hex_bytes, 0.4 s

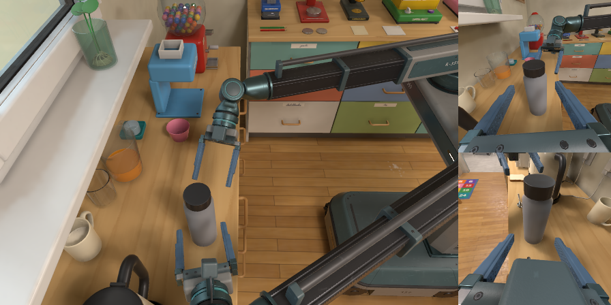R -59 646 478, -23 55 -80, -96 0 27, 80. L -69 583 294, -17 29 94, 98 0 18, 80. Camera 1573, -2 75 66, 100 2 0

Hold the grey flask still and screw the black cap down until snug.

7F28007EF8008008000007FD7FA7E980080080000B
